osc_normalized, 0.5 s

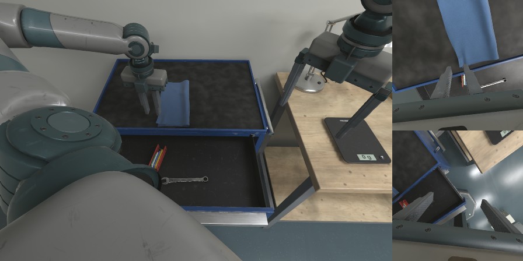R 514 96 358, 0 0 -100, 0 -100 0, 128. L 340 525 176, 0 0 -100, 59 -80 0, 31. Camera 107 58 700, 42 44 -79, 72 -69 0

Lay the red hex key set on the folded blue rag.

[-0.002, -0.001, 0.001, 0.000, 0.000, 0.000, -1.00, -0.301, -0.333, -0.213, -0.128, 0.042, -0.095, 0.23]
